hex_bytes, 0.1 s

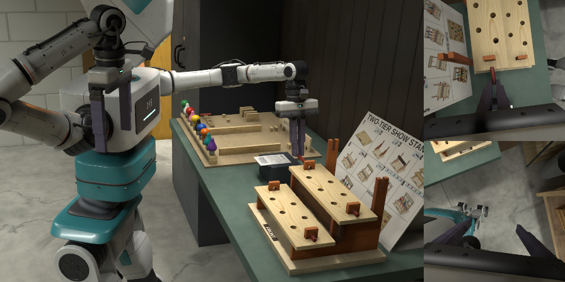R -215 414 1055, 0 100 0, -23 0 -97, 128. L 288 618 1455, 8 98 -19, -96 2 -27, 11. Base. Camera 786, 1 37 93, 100 -2 0

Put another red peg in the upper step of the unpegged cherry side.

8008008008008008000008177EF80E7FB80B815FFF800800800
